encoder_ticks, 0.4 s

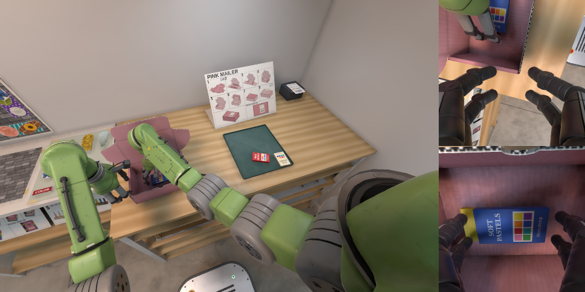R joints -30 40 12 49 135 127 73, 574 90 853, 0 0 -100, -4 100 0, 115, tips 18 -66 147, 18 65 147, -18 65 147, -18 -66 147. L joints 6 -26 85 64 68 -149 68, 491 211 962, 17 -11 -98, -97 -18 -15, 40, tips 18 28 146, 18 -28 147, -18 -28 146, -18 28 147. Torso joints 697. Base. Head -19 50. Camera 107 -23 1539, 61 -21 -77, -32 -95 0
1704,2506,2187,2607,3583,3493,2876,115,18,-66,147,18,65,147,-18,65,147,-18,-66,147,2119,1758,3011,2771,2826,358,2819,40,18,28,146,18,-28,147,-18,-28,146,-18,28,147,697,0,0,2048,1833,2615

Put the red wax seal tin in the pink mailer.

1713,2456,2318,2630,3449,3685,2732,118,18,-67,147,18,66,147,-18,66,147,-18,-67,147,2119,1758,3010,2771,2826,358,2819,41,18,29,147,18,-28,147,-18,-28,146,-18,28,147,697,0,0,2048,1834,2615
